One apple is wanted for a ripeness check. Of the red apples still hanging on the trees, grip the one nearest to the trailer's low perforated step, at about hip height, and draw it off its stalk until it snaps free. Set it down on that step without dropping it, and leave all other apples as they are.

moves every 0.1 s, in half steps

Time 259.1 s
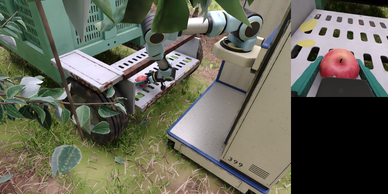C539 R495685516432557546556500583076e511572449

hold
hold
hold
R507490495
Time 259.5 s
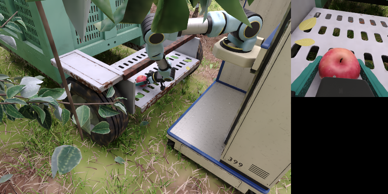C539 R495686517432558546556500583080e511573450

R518476487
R530464478
R544458470
R552456465
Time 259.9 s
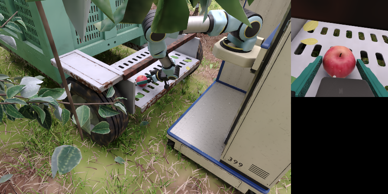C539 R502679512432558546556500583080e511568446

R556452460
R557458463
R551472466
R541482472e511506467
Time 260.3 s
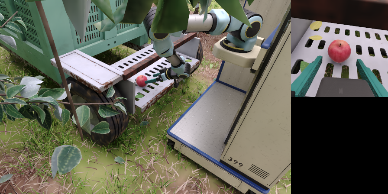C539 R512671505433558546556500583080e513564439

R530488480e509508475
R517492489
hold
hold
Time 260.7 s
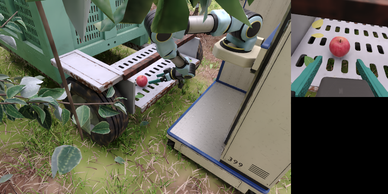C539 R518669501432558546556500583080e515564436

R500500500
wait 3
R501500498
hold
R500500500
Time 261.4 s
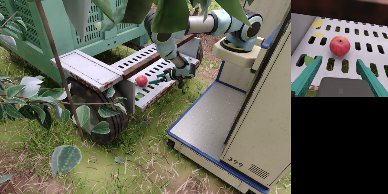C539 R518669501432558546556500583080e515565435

hold
hold
hold
hold
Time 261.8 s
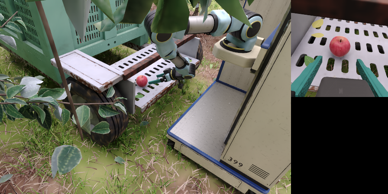C539 R518669501432558546556500583080e515565436

hold
hold
hold
hold
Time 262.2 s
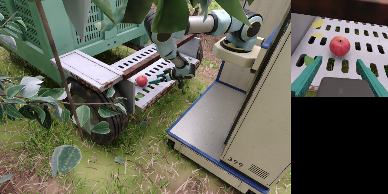C539 R518669501432558546556500583080e515565436

done
